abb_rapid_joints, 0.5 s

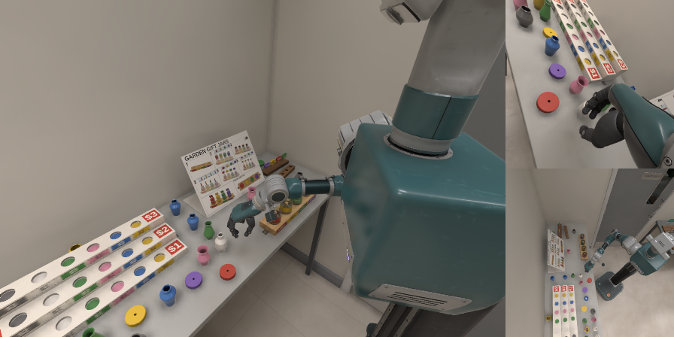R joints -32 39 6 126 29 -52 10, 354 -267 130, 3 -1 -100, 99 16 3, 19, tips 15 30 124, 24 64 125, 6 64 125, -10 40 66, -21 39 60. Torso joints 913. Base. Camera 216 328 780, 15 -84 -53, -98 -19 3
MoveAbsJ [-32.2,39.0,6.1,125.5,28.9,-51.8,10.2], vmax, fine, tool0;
g_MoveTo 18.6;
Set_thumb [14.7,30.0,124.2];
Set_index [24.1,63.6,125.5];
Set_middle [5.9,63.6,125.3];
Set_ring [-9.8,40.0,66.0];
Set_little [-21.4,38.9,59.6];
Set_torso [912.6];
Set_base [0.0,0.0,0.0];

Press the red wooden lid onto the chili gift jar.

MoveAbsJ [-32.5,39.2,6.4,125.4,29.2,-51.4,10.1], vmax, fine, tool0;
g_MoveTo 18.8;
Set_thumb [14.8,29.8,124.2];
Set_index [24.1,63.7,125.5];
Set_middle [5.8,63.5,125.3];
Set_little [-21.6,38.9,59.4];
Set_base [20.5,34.7,0.0];
